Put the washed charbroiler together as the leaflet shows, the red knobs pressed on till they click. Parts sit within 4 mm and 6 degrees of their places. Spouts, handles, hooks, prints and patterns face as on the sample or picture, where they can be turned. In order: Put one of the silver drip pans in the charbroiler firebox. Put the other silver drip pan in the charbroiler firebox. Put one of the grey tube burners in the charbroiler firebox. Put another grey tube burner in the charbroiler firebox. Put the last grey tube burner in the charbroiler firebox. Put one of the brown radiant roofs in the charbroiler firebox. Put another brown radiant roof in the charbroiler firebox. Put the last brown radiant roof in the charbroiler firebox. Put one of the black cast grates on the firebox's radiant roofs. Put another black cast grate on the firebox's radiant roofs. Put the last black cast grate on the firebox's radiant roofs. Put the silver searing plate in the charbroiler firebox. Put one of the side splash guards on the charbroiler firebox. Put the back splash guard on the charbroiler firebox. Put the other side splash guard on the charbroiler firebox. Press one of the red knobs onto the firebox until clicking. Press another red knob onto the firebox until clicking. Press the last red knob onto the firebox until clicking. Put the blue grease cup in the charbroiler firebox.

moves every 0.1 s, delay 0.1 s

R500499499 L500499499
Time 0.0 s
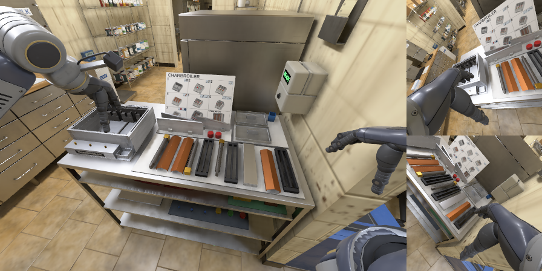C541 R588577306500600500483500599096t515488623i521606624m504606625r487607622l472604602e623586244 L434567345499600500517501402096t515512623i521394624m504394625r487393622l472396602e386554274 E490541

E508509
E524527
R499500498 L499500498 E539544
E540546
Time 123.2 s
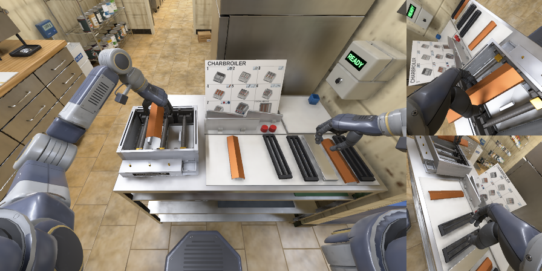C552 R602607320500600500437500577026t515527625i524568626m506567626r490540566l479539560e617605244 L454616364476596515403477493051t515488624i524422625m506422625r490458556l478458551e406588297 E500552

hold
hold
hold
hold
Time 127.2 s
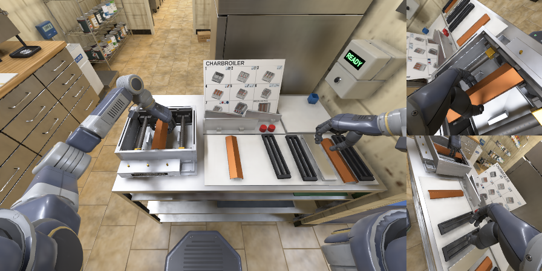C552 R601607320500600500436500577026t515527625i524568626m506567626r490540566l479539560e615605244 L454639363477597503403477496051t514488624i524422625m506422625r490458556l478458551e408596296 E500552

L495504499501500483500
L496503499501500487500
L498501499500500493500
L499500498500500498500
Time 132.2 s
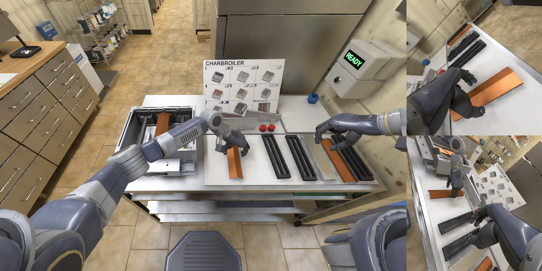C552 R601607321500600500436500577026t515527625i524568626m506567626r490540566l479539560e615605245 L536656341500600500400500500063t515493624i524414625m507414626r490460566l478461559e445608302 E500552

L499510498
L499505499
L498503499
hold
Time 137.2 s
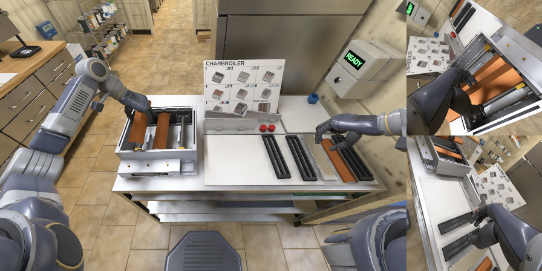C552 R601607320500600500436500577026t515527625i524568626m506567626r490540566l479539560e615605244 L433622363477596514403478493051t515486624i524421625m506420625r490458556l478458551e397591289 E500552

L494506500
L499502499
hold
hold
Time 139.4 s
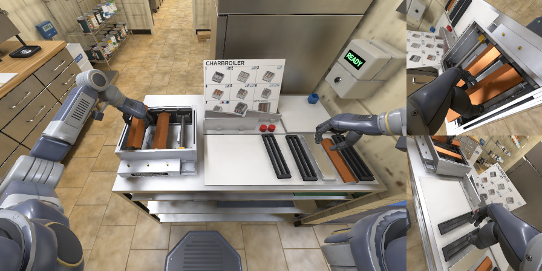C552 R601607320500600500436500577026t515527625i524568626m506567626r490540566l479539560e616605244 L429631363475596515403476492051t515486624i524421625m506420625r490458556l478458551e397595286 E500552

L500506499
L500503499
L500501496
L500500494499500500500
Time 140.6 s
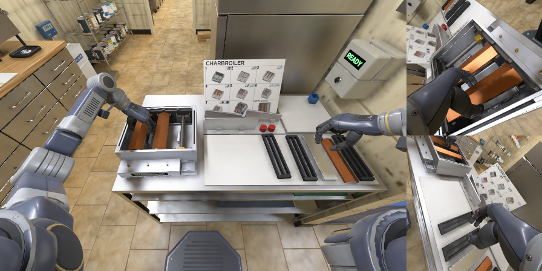C552 R601607320500600500436500577026t515527625i524568626m506567626r490540566l479539560e615605244 L430639362478598500403478496051t515487625i524421625m506421625r490458556l478458551e401594291 E500552

L496504499501500484500
L497503499501500487500
L499501499501500493500
Le499497500
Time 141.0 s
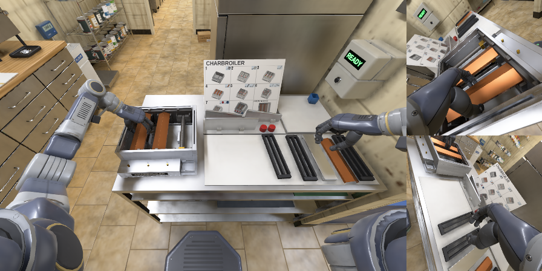C552 R601607320500600500436500577026t515527625i524568626m506567626r490540566l479539560e616605244 L429641362499600501400499496051t515487625i524421625m506421625r490458556l478458551e402598289 E500552

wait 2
L500500498t501484498i499509499m499507499
Lt500494500i500503500m500502500
Lt500501500i500499500m500499500
Lt500502500i500498500m500498500
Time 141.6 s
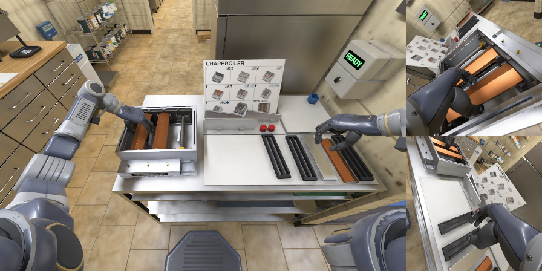C552 R601607321500600500436500577026t515527625i524568626m506567626r490540566l479539560e615605244 L429642362499600501400499496053t514488625i524420626m506420625r490458556l478458551e401598289 E500552

Lt501502500i500498500m500498500
Lm500498500
Li500499500m500499500
Lr500501502l500501501
Lt500499500r500503503l500500503
Lr500501506l501502505
Lr500501504l500501503
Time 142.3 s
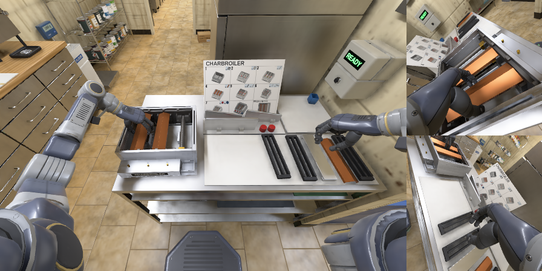C552 R601607321500600500436500577026t515527625i524568626m506567626r490540566l479539560e615605244 L429642362499600501400499496057t515490625i524418625m506418625r490459558l478459552e401598289 E500552

Rt500496500i499503500m500503500 L499499499r500501503
R501499499500501500500t500488500i499512500m500512500 L499495499r500500502l500500502
R503499500500504500500t500482500i500518500m500518500 L500489499r500500502
R509499502500511500500i500514500 L499476498500499500500r500500502
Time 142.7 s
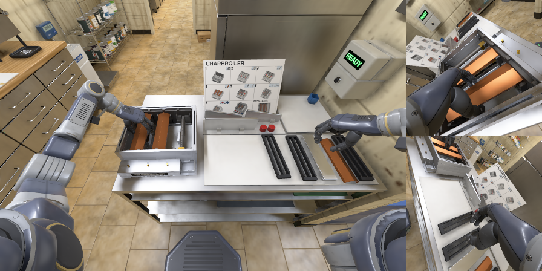C552 R601607321500600500437500578035t515522625i524572626m507572626r490540566l479539560e615605244 L429641362499600501400499496056t515489625i524418625m506418625r490460563l478460556e401597289 E500552

R514500503500517500500 L496461494500497500500r500500502l500500501
R520500504500523500500 L488447484499491500500l500500501
R524499506500528500500 L480441472499484499500e474492475
R525498506501531500500 L471448460500477499500l501500501e470499460
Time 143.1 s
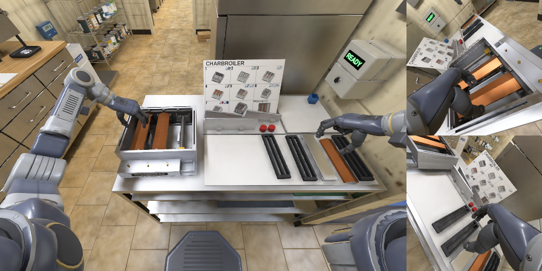C552 R607607322500600499458500591063t515508625i524586626m507586626r490540566l479539560e615606242 L427625359499600500401499489056t515489625i524418625m506418625r490460565l478460558e397594287 E500552

R525499506501531499500 L465460451499472500500r500500501e474508450
R526500507500531499500 L462476446499469499500l501501501e482515444
R526500508500531500500 L463489447499470499500e490519442
R526499508500531500500 L468497454499473499500e497518450
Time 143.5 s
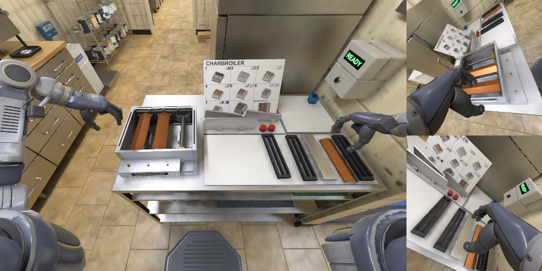C552 R619607326500600500504500600063t515508625i524586626m507586626r490540566l479539560e615606242 L412607340500600500413500451056t515489625i524418625m506418625r490460566l479460559e386597266 E500552

R527501508500531499500 L474500463499478500500e501515461
R527505508500531499500 L484500477499486500500e502509476
R527510507500531500500 L492500488499494500500
R527522507500531500500 L497500495499498500500
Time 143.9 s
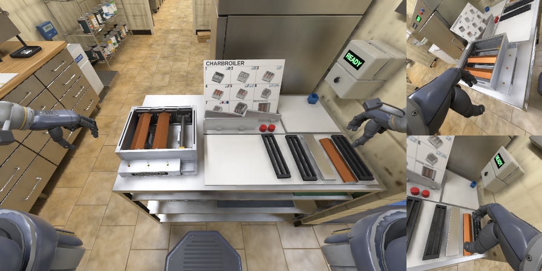C552 R631608330500600500549500587063t515508625i524586626m507586626r490540566l479539560e616605246 L401607324500600500434500425056t515489625i524418625m506418625r490460566l479461560e385604248 E500552

R526535508500531500500e493509509
R526544507500531499500e491511509
R527550506500531499500e489513512
R526552507500530500500e488511517
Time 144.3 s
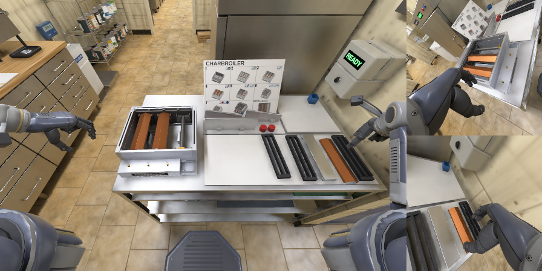C552 R643622333500600500584500555063t515508625i524586626m507586626r490540566l479539560e613608250 L400607323500600499436500423056t515489625i524418625m506418625r490460566l479461560e385604247 E500552

R525551507500529500500e490507521
R521544506500526499500e492503521
R516535504500521499500
R510522502500513500500
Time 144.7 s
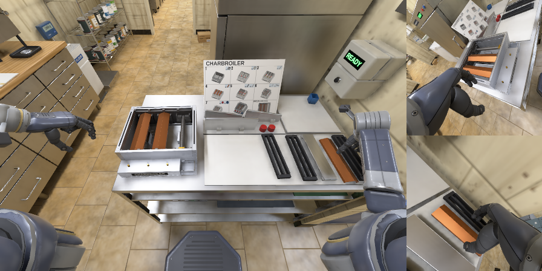C552 R654643337500600500599500515063t515508625i524586626m507586626r490540566l479539560e609611258 L400607323500600499436500424056t515489625i524418625m506418625r490460566l479461560e385604247 E500552

R505510500501506500500
R502503499
R500501499500501500500
hold
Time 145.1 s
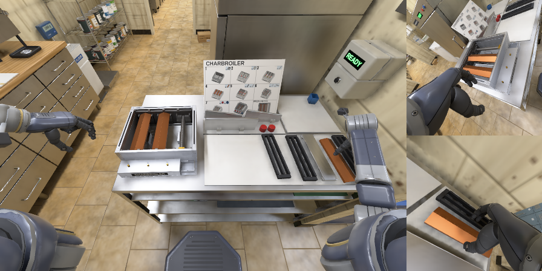C552 R657649337500600500600500502063t515508625i524586626m507586626r490540566l479539560e608611261 L400607323500600499435500424056t515489625i524418625m506418625r490460566l479461560e385604247 E500552

hold
hold
hold
hold
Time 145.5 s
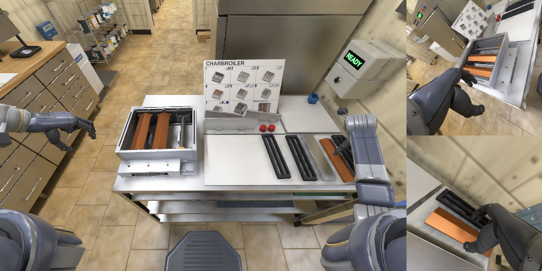C552 R657650338500600500600500501063t515508625i524586626m507586626r490540566l479539560e608611262 L400607323500600499435500424056t515489625i524418625m506418625r490460566l479461560e385604247 E500552

R505500498500500499500
R511501499500500498500
R519502499500500496500
R525502500500499494500
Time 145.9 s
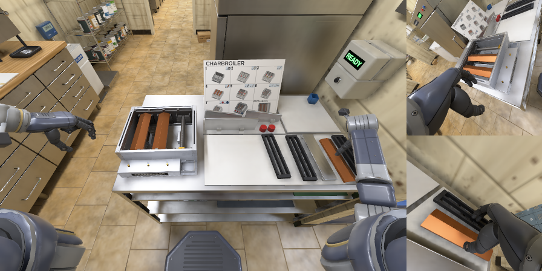C552 R661650338502600500600498501063t515508625i524586626m507586626r490540566l479539560e608610262 L400607323500600499435500424056t515489625i524418625m506418625r490460566l479461560e386604247 E500552

R527503500501499493500
R526504499501500494500
R521503499500500495500
R514502499500500496500
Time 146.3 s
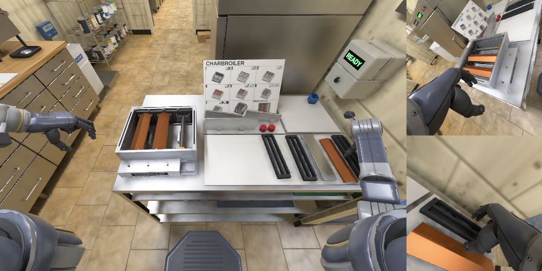C552 R672652338511599500599489502063t515508625i524586626m507586626r490540566l479539560e609608263 L400607323500600499435500424056t515489625i524418625m506418625r490460566l479461560e385604247 E500552

R506506499e502498501
R501511499
R500511499
R499509499
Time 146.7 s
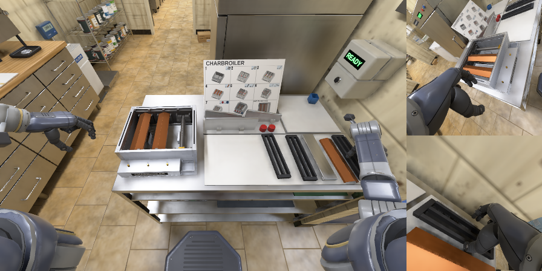C552 R675655338514599500599486502063t515508625i524586626m507586626r490540566l479539560e610607264 L400606323500600499435500424056t515489625i524418625m506418625r490460566l479461560e385604247 E500552

R499505499
R500501499
R504499499
R508499499
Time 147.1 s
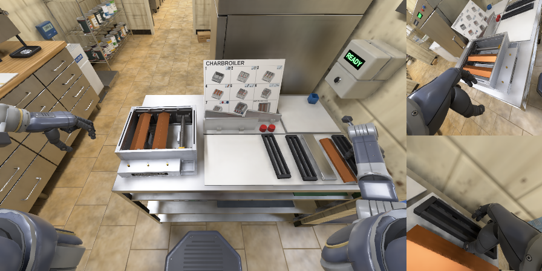C552 R675657338514599500599486502063t515508625i524586626m507586626r490540566l479539560e609608264 L400606323500600499435500424056t515489625i524418625m506418625r490460566l479461560e385604247 E500552

R510499499
R511499499
R512499499t501508500
R512499499t501511501
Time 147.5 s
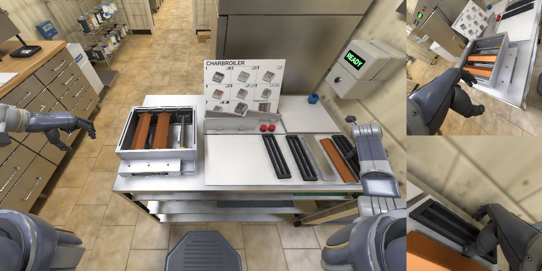C552 R679657338513599500599487502072t514499624i524586626m507586626r490540566l479539560e610606266 L401607323501600499435500424056t515489625i524418625m506418625r490460566l479461560e386604247 E500552

R509500498t501513501
R505498499t501515501
R502489498t501516500
R500481498t501516500 L501499499
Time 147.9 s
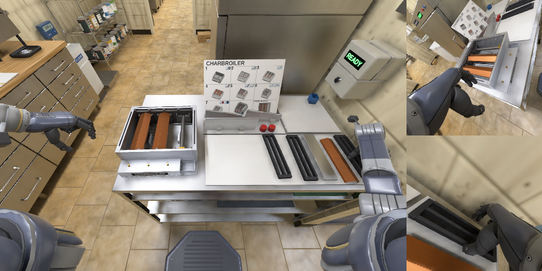C552 R681657338513599500599487502068t515503624i524586626m507586626r490540566l479539560e611605267 L400607323500600499435500424056t515489625i524418625m506418625r490460566l479461560e386604247 E500552

R494484498500500501500t501514499
R485495499500500502500t500499500
R474500498500500504500t500493501e497507493
R465500498500500506500t499492501e496509491
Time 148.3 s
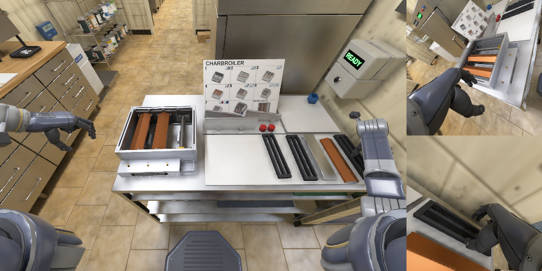C552 R676652338511599500599489502056t515515624i524586626m507586626r490540566l479539560e610606265 L400606323500600499435500424056t515489625i524418625m506418625r490460566l479461560e385604247 E500552

R462500498500500507500t500495500e494510493
R463501498500500506500e493510495
R472500499500500505500
R481500499500500504500
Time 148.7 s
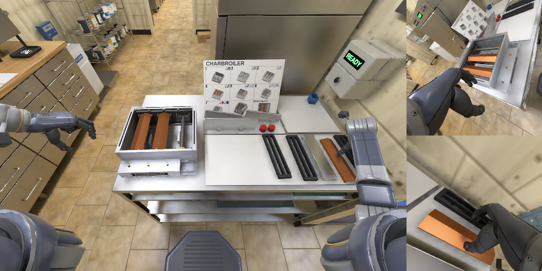C552 R660653337503600500600497502063t515508625i524586626m507586626r490540566l479539560e608611262 L400607323500600499435500424056t515489625i524418625m506418625r490460566l479461560e386604247 E500552

R490500499
hold
hold
R499501499
R497504499499500500500
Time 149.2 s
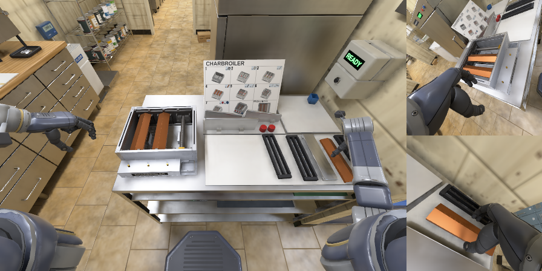C552 R657653337500600500600500502063t515508625i524586626m507586626r490540566l479539560e607612261 L400607323500600499435500424056t515489625i524418625m506418625r490460566l479461560e385604247 E500552

R496507500
R497509499
R498512499
R499514499
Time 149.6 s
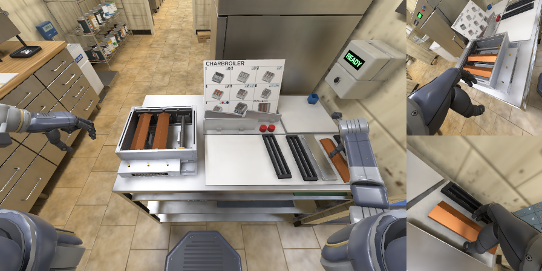C552 R655656337500600499600500502063t515508625i524586626m507586626r490540566l479539560e606613261 L400607323500600499435500424056t515489625i524418625m506418625r490460566l479461560e386604247 E500552

R500512499
R499509499
R498508499
Ri500498500
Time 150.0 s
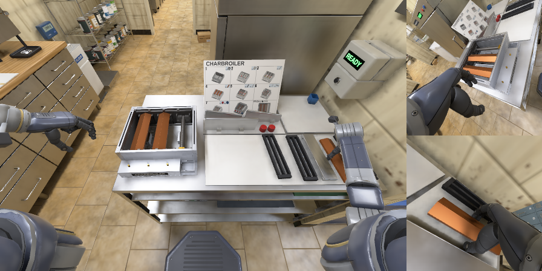C552 R655661337500600499600500502065t515508625i524587626m507587626r490540566l479539560e605614261 L400607323500600499435500424056t515489625i524418625m506418625r490460566l479461560e386604247 E500552

Rm500498500
R499502499
Rt500504500i500501500m500495500
Rt500505500
hold
Rt500505500m500495500
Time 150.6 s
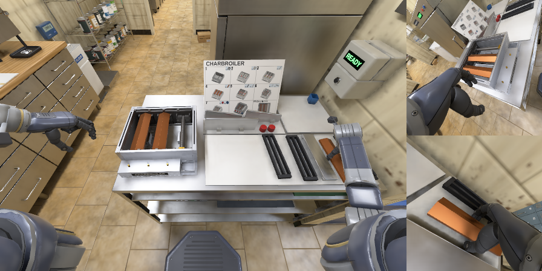C552 R655661338501600499600499502061t515510624i524587626m506586625r490540566l479539560e605614261 L401607323500600499435500424056t515489625i524418625m506418625r490460566l479461560e386604247 E500552

Rm500495500
Rt500504500
R499502499500500501500t500504500m500499500
Rt500504500
Rt500504500
Rt500504500
Rm500499500
hold
Rm500499500
Rt500504500
Rt500499500m500499500
Rt500507499i500497500m500496500l500501499
Rt501515498i499493500m500492499r500500497l500500498
